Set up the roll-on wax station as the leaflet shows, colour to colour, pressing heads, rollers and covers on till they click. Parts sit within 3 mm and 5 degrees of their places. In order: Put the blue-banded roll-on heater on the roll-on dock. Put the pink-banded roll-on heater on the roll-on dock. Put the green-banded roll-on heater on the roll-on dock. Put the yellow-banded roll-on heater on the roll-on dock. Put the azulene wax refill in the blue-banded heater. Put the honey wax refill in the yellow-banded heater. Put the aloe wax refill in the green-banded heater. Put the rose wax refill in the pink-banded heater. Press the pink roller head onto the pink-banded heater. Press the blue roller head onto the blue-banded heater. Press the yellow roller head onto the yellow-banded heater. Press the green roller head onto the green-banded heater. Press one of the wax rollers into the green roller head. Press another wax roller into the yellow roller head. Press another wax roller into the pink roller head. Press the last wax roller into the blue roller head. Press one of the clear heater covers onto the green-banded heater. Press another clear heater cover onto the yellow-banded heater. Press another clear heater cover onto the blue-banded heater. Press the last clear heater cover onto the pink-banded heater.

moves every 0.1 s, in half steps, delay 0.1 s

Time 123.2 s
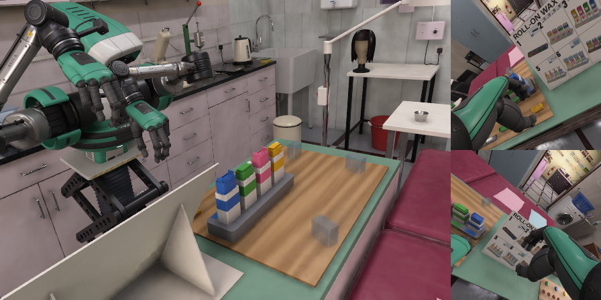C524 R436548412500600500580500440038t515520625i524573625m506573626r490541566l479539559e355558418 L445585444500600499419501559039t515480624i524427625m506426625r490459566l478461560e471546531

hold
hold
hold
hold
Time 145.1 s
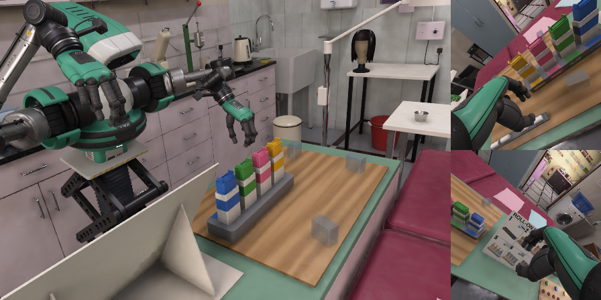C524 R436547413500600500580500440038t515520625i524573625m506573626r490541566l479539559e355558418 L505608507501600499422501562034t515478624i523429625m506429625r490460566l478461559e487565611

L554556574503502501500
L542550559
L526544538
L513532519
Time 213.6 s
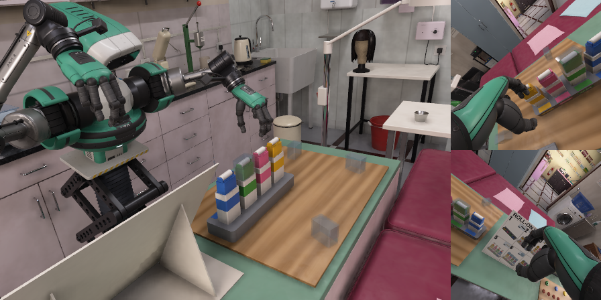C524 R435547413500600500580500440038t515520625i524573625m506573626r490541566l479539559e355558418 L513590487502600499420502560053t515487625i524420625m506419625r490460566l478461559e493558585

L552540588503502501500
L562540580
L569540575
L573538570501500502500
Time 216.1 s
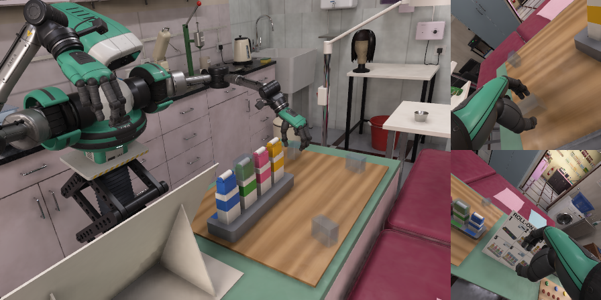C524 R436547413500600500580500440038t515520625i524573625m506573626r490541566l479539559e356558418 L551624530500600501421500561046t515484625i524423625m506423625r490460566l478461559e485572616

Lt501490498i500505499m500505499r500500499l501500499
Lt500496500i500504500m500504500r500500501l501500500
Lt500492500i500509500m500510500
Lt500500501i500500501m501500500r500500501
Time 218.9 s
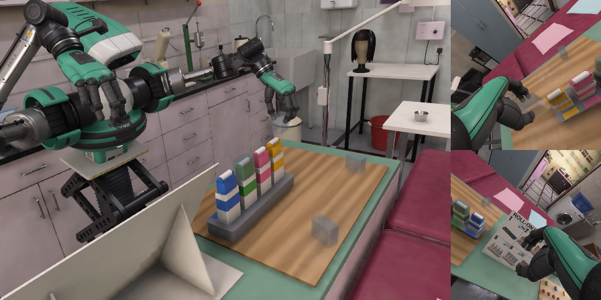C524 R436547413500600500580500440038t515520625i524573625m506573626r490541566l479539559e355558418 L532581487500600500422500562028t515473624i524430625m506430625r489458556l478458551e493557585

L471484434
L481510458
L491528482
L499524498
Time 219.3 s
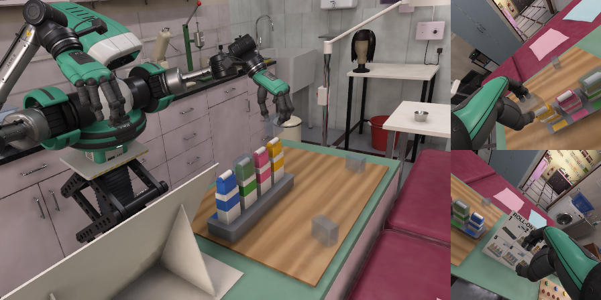C524 R435547412500600500580500440038t515520625i524573625m506573626r490541566l479539559e355558418 L526579476501600500421500562028t515473624i524430625m506430625r489458556l478458551e493554573

L501508502
hold
hold
Lt501473490m500514495r500499500
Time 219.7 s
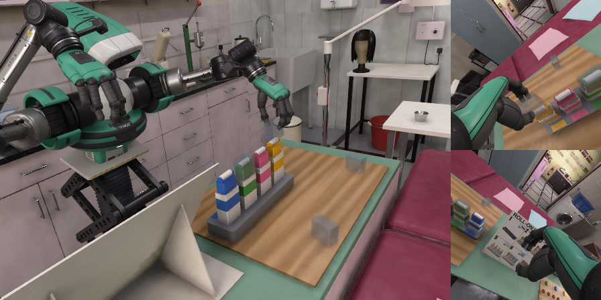C524 R436547413500600500580500440038t515520625i524573625m506573626r490541566l479539559e355558418 L526582476501600500421501562028t515473624i524430625m506430625r489458556l478458551e493555573

L500500500
L496504501
L494510502
L494514502502500499500e499496504
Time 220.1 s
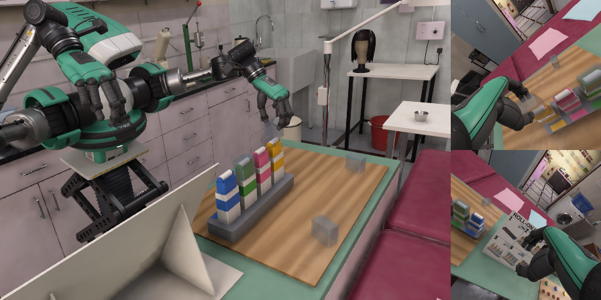C524 R436547413500600500580500440038t515520625i524573625m506573626r490541566l479539559e355558418 L526582476501600500421501562028t514474624i524431625m506430625r490457556l478458551e493556573

L498516501
L501514502
L501516502
L500512500
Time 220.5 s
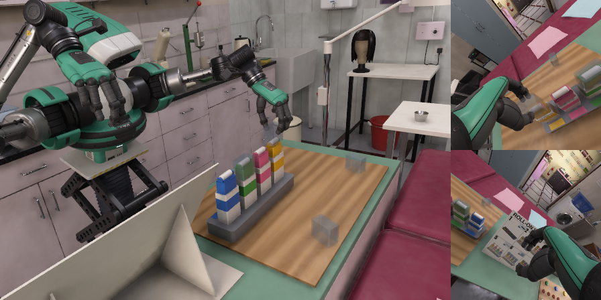C524 R436547413500600500580500440038t515520625i524573625m506573626r490541566l479539559e355558418 L526586476501600501421500562028t514474624i524431625m506430625r490457556l478458551e493556574

L500510500
L500510500
L498512501
L501512502
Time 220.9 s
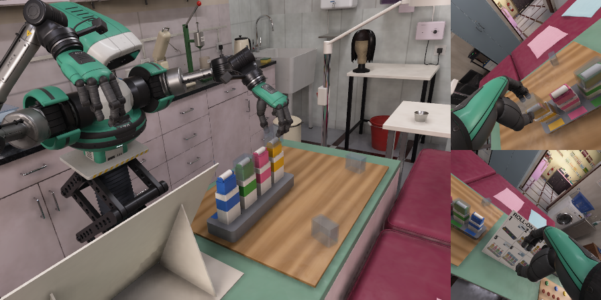C524 R435547413500600500580500440038t515520625i524573625m506573626r490541566l479539559e355558418 L526587476501600500421501562028t514474624i524431625m506430625r490457556l478458551e493557574

hold
L500500500t504472490i498514496
hold
hold
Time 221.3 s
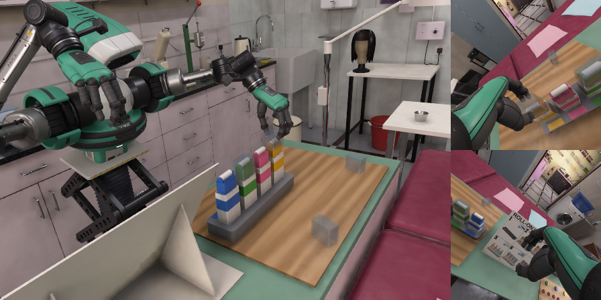C524 R436547413500600500580500440038t515520625i524573625m506573626r490541566l479539559e355558418 L526589476501600501421500562028t514474624i523431625m506430625r490457556l478458551e493557574

hold
L500510500
L500522500
L501526502
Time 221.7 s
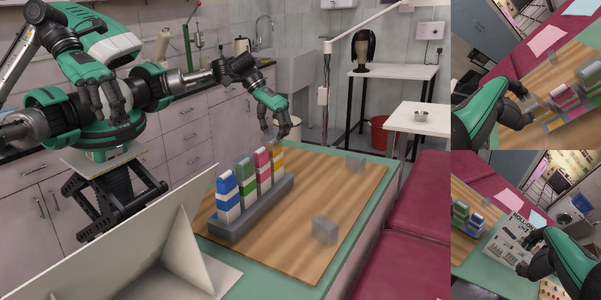C524 R436547413500600500580500440038t515520625i524573625m506573626r490541566l479539559e355558418 L526590476501600501421500562028t514474624i523431625m506430625r490457556l478458551e493558574

L500522500
L500522500
L498524501
L499526503
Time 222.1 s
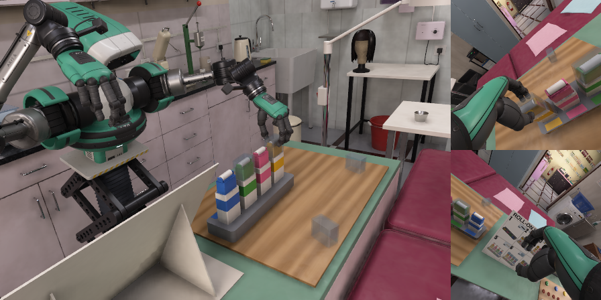C524 R436547413500600500580500440038t515520625i524573625m506573626r490541566l479539559e355558418 L526595476501600500422501562028t514474624i523431625m506430625r490457556l478458551e494560575

L500532500
L502536499
L502538499
hold
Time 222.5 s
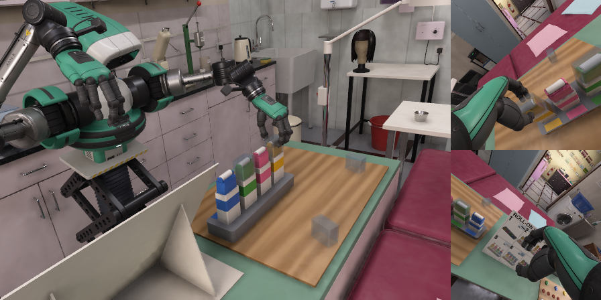C524 R435547413500600500580500440038t515520625i524573625m506573626r490541566l479539559e355558419 L526595476502600499421502562028t514474624i523431625m506431624r490457556l478458551e494561575

L503534501
L503524501
L500512500
L500496500
L500484500
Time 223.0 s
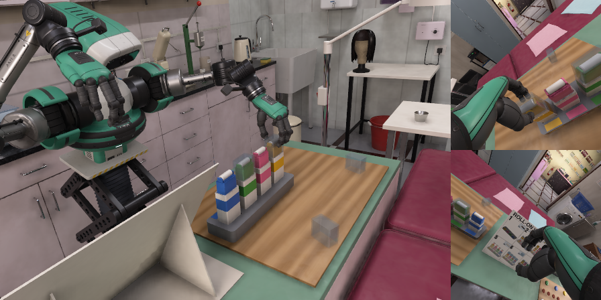C524 R435547413500600500580500440038t515520625i524573625m506573626r490541566l479539559e355558418 L526595476501600500421501562028t514474624i523431625m506430624r490457556l478458551e494561575

L500482500
Le498486501
hold
hold
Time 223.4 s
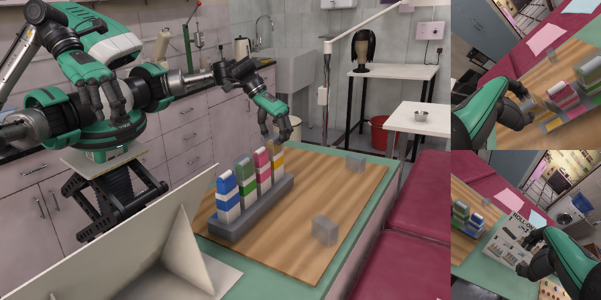C524 R436547413500600500580500440038t515520625i524573625m506573626r490541566l479539559e355558418 L526593476501600501422500562028t515474624i523431625m506430625r490457556l478458551e494559575

hold
L500504500500498500500
L498510501500496500500t502478494i499510498m500510497
L498510501t501492498i500504499m500504499
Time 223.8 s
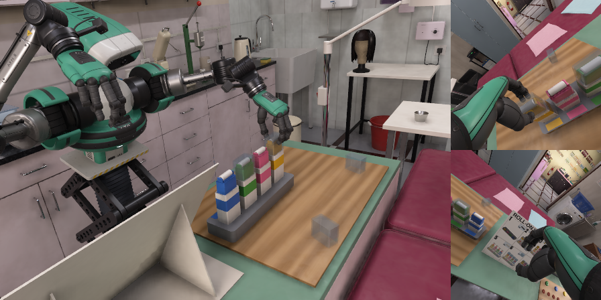C524 R436547413500600500580500440038t515520625i524573625m506573626r490541566l479539559e356558418 L526594476501600501421500561028t515474624i523431625m506430625r490457556l478458551e494559575

L499506503500498500500t500501500i500499500m500499500
Lt500501500i500499500
Lt500501500i500498500m500498500
Lt500502500i500498500m500498500
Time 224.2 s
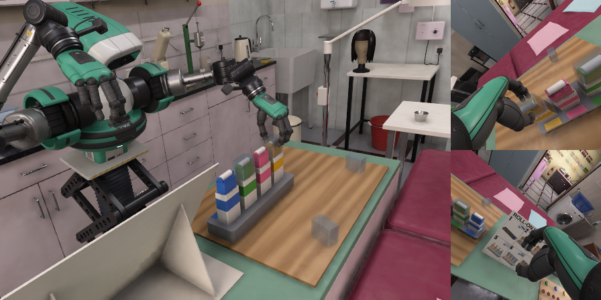C524 R436547413500600500580500440038t515520625i524573625m506573626r490541566l479539559e355558418 L526595476501600500420500560032t515476624i523429625m506429625r490457556l478458551e494560575

Lt500507500i500494500m500494500r500501501l500501501
L500500500t500509500i500494500m500493500r500500503l500500503
Lt500506500i500496500m500496500r500502506l500501504
Lr500501503l501502506
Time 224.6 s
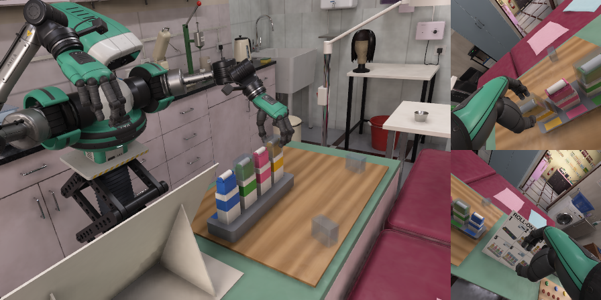C524 R436547413500600500580500440038t515520625i524573625m506573626r490541566l479539559e355558418 L526595476501600501420500560045t514483624i523423625m506422625r490458558l478458553e494560575

L500492500r500503504
L500478500r500502504l500501502
L500456500l500500502
L498434501
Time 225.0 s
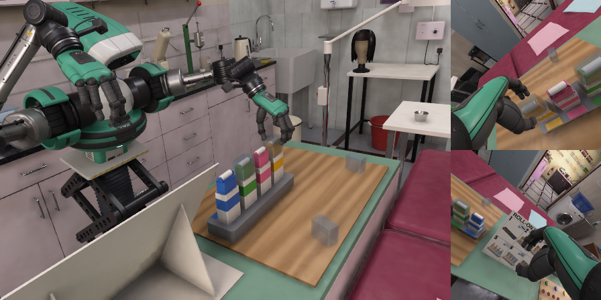C524 R436547413500600500580500440038t515520625i524573625m506573626r490541566l479539559e355558418 L526591476501600501420500560047t514484624i523423625m506422625r490461564l478460558e493558574

L498438501r500499501
L498466501r500499501
Ll501501501
L500500500
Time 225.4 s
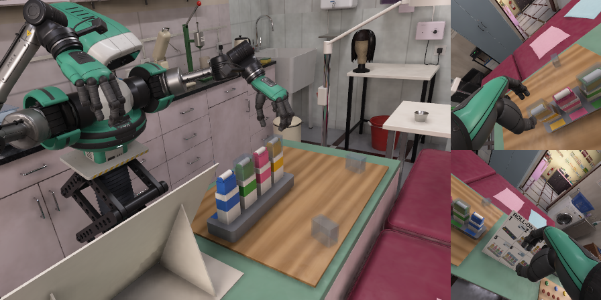C524 R435547413500600500580500440038t515520625i524573625m506573626r490541566l479539559e355558418 L526582476501600501420500560047t514484624i523423625m506422625r490460565l478460559e493555573

hold
B501499500
B505496500
B511493500
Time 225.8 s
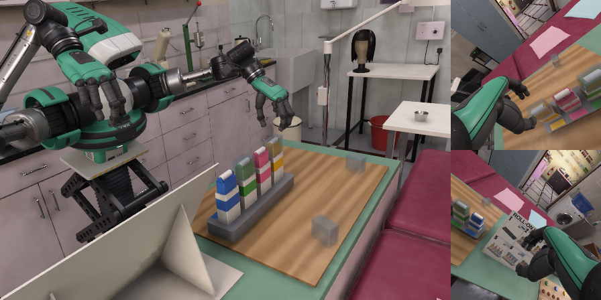C524 R436547413500600500580500440038t515520625i524573625m506573626r490541566l479539559e356558418 L526582476501600501420500560047t514484624i523423625m506422625r490460566l479461560e493555573

B517489500
B523485500
B527481500
B531479500
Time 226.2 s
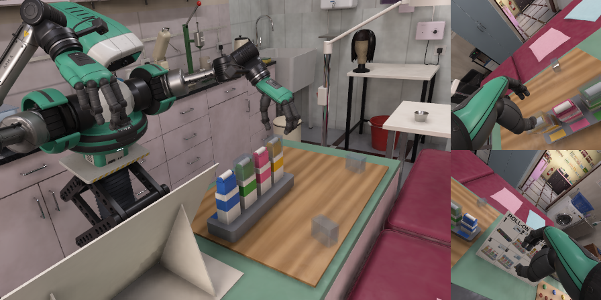C524 R439547404500600500580500440038t515520625i524573625m506573626r490541566l479539559e358558411 L529582467501600500420500560047t514484624i523423625m506422625r490460566l479461560e496555565

B534477500
B536475500
B537474500
B537475500
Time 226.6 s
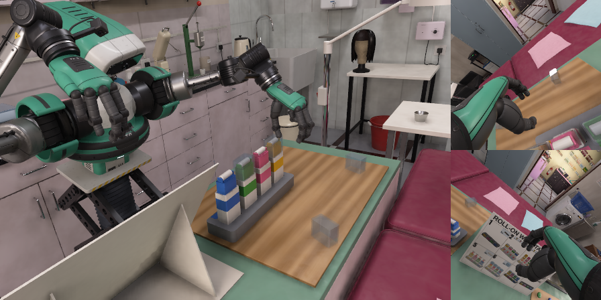C524 R445547385500600500580500440038t515520625i524573625m506573626r490541566l479539559e365558390 L535583448501600501420500560047t514484624i523423625m506422625r490460566l479461560e502555545

B536476500
B534477500
B531479500
B527482499
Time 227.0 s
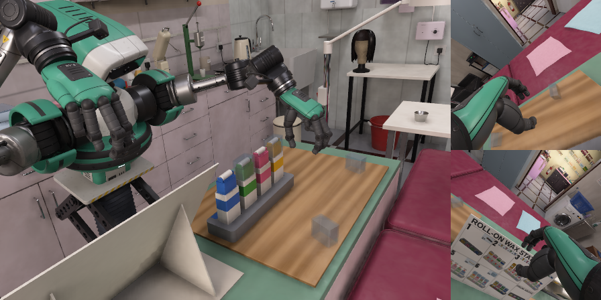C524 R451547368500600500580500440038t515520625i524573625m506573626r490541566l479539559e371558374 L541583432501600501420500560047t514484624i523423625m506422625r490460566l479461560e508555529

B522485499
B517488500
B511492501
hold
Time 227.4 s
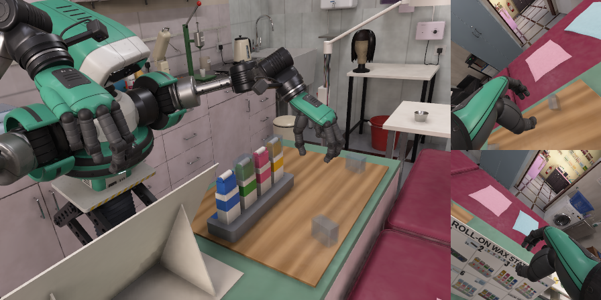C524 R454547359500600500580500440038t515520625i524573625m506573626r490541566l479539559e374558366 L544583423501600501420500560047t514484624i523423625m506422625r490460566l479461560e511555520

hold
hold
L499512498500484500500t501503500i500497500m500497500
L502528489500470500500
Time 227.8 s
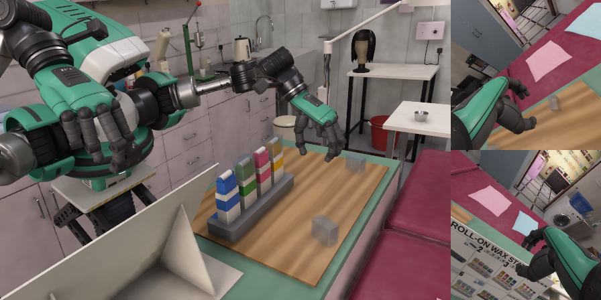C524 R454547360500600500580500440038t515520625i524573625m506573626r490541566l479539559e374558365 L544583423501600500418500557048t515484624i523422625m506422625r490460566l479461560e511555519

L503536484500462500500
L504532488500462500500
L502532489500462500500
L500532489500462500500
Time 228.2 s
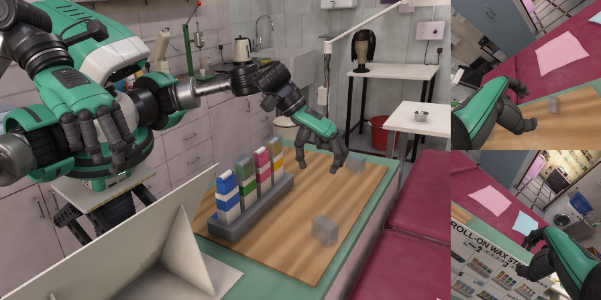C524 R454547360500600500580500440038t515520625i524573625m506573626r490541566l479539559e374558365 L545591420500600501405500533052t515487624i523420625m506419625r490460566l479461560e510557512

L500534489500462500500
L502534489499462498500
L502532489499462498500e489502462
L502532489500464500500
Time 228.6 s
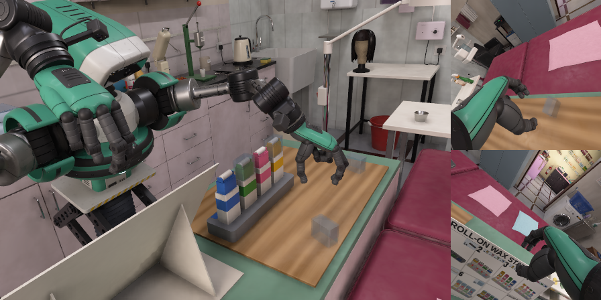C524 R454547360500600500580500440038t515520625i524573625m506573626r490541566l479539559e374558366 L545597418501600500400501509052t515487624i523420625m506419625r490460566l479461560e509558506

L502532489500464500500
L502534489500462500500
L500532489500462500500
L500532489500462500500
